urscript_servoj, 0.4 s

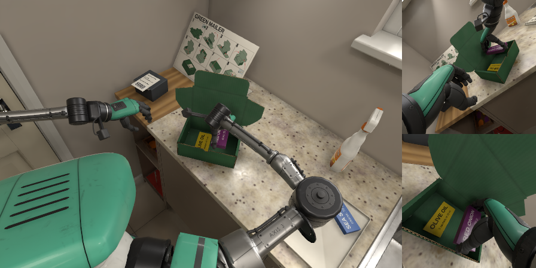R joints 116 54 -102 109 66 -74 62, 560 -202 1014, 0 -7 -100, 100 -9 1, 96, tips 14 -14 122, 21 109 122, 5 109 123, -12 109 120, -28 104 103. L joints 139 58 -122 126 75 -28 39, 492 62 1078, 29 -25 -93, -67 64 -38, 37, tips 15 -21 124, 21 -73 126, 3 -72 126, -13 -73 121, -27 -76 110. Torso joints 235. Base. Camera -49 -207 1708, 65 7 -76, 17 -98 5
servoj([2.0200, 0.9473, -1.7763, 1.8989, 1.1556, -1.2862, 1.0877]) # right
rq_move(0) # right
set_thumb([0.014, -0.014, 0.122]) # right
set_index([0.021, 0.109, 0.122]) # right
set_middle([0.005, 0.109, 0.123]) # right
set_ring([-0.012, 0.109, 0.120]) # right
set_little([-0.028, 0.104, 0.103]) # right
servoj([2.4244, 1.0202, -2.1273, 2.2024, 1.3055, -0.4937, 0.6856]) # left
rq_move(157) # left
set_thumb([0.015, -0.021, 0.124]) # left
set_index([0.021, -0.073, 0.126]) # left
set_middle([0.003, -0.072, 0.126]) # left
set_ring([-0.013, -0.073, 0.121]) # left
set_little([-0.027, -0.076, 0.110]) # left
set_torso([0.235])
set_base([0.000, 0.000, 0.0000])

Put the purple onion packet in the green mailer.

servoj([2.0194, 0.9503, -1.7754, 1.9000, 1.1550, -1.2827, 1.0868]) # right
rq_move(13) # right
set_thumb([0.015, -0.003, 0.124]) # right
set_index([0.020, 0.101, 0.124]) # right
set_middle([0.004, 0.107, 0.124]) # right
set_ring([-0.013, 0.108, 0.120]) # right
servoj([2.4238, 1.0209, -2.1276, 2.2024, 1.3058, -0.4927, 0.6847]) # left
set_thumb([0.015, -0.020, 0.125]) # left
set_middle([0.004, -0.073, 0.126]) # left
set_little([-0.028, -0.076, 0.110]) # left
set_base([0.000, 0.000, 0.0003])
